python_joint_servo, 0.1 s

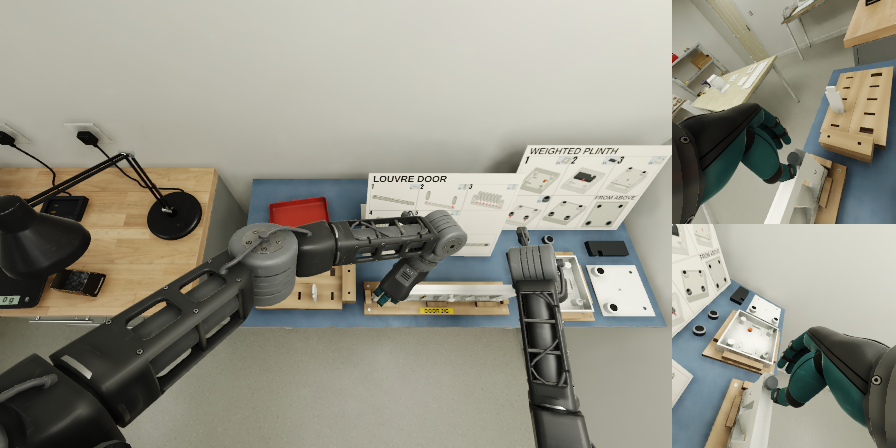R joints 8 24 -13 94 -12 -102 95, 477 -411 994, 0 0 -100, 3 -100 0, 33, tips 15 23 124, 24 71 125, 6 71 125, -10 40 66. L joints 57 -11 -89 48 82 -104 -143, 388 -75 991, 0 0 -100, 90 -43 0, 32, tips 15 -23 124, 24 -70 126, 6 -70 125, -10 -40 66. Torso joints 592. Base. Head 16 67. Camera 216 15 1732, 38 10 -92, 27 -96 0
right.servo_j([0.145, 0.425, -0.224, 1.647, -0.201, -1.784, 1.663])
right.gripper.move(0.033)
right.move_thumb(0.015, 0.023, 0.124)
right.move_index(0.024, 0.071, 0.125)
right.move_middle(0.006, 0.071, 0.125)
right.move_ring(-0.010, 0.040, 0.066)
left.servo_j([0.992, -0.200, -1.553, 0.832, 1.439, -1.819, -2.494])
left.gripper.move(0.032)
left.move_thumb(0.015, -0.023, 0.124)
left.move_index(0.024, -0.070, 0.126)
left.move_middle(0.006, -0.070, 0.125)
left.move_ring(-0.010, -0.040, 0.066)
torso.move(0.592)
base.move(0.000, 0.000, 0.000)
head.move(0.272, 1.170)

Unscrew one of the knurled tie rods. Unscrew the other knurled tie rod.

right.servo_j([0.214, 0.332, -0.182, 1.521, -0.260, -1.876, 1.814])
right.move_index(0.024, 0.070, 0.125)
left.servo_j([0.998, -0.253, -1.628, 0.798, 1.375, -1.849, -2.697])
left.move_middle(0.006, -0.071, 0.125)
